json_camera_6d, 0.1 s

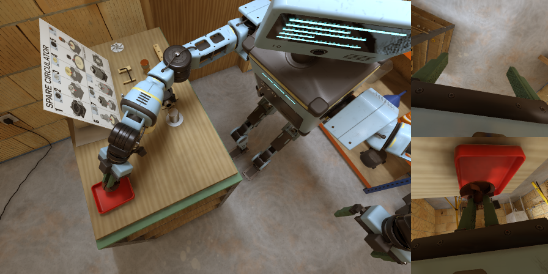R -335 153 731, -46 73 50, 71 64 -28, 15. L 404 254 562, -3 42 91, 59 74 -32, 110. Base. Camera 838, 3 -41 -91
{"right": {"position": [-0.335, 0.153, 0.731], "rotation": [0.528, -0.226, 0.819, 0.712, 0.642, -0.282], "gripper": 0.015}, "left": {"position": [0.404, 0.254, 0.562], "rotation": [0.806, -0.529, 0.266, 0.592, 0.739, -0.322], "gripper": 0.110}, "base": [0.000, 0.000, 0.000]}

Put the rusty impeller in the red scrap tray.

{"right": {"position": [-0.341, 0.168, 0.736], "rotation": [0.503, -0.239, 0.830, 0.736, 0.621, -0.267], "gripper": 0.010}, "left": {"position": [0.404, 0.255, 0.562], "rotation": [0.806, -0.529, 0.266, 0.592, 0.740, -0.320], "gripper": 0.110}, "base": [0.000, 0.000, 0.000]}
